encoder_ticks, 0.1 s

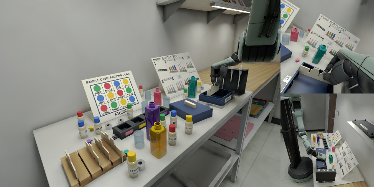R joints 51 28 66 42 -80 -66, 565 -362 107, 7 13 -99, 97 24 10, 0, tips 20 48 148, 22 65 150, 8 55 76, -14 52 67. Torso joints 786. Base. Camera -136 324 378, 91 -26 -33, -30 -95 -7
2630,2362,2795,2520,1134,1300,0,20,48,148,22,65,150,8,55,76,-14,52,67,786,0,0,2048

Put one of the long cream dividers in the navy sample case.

2631,2360,2794,2519,1140,1301,0,21,57,145,23,56,147,8,54,76,-14,51,68,786,0,0,2048
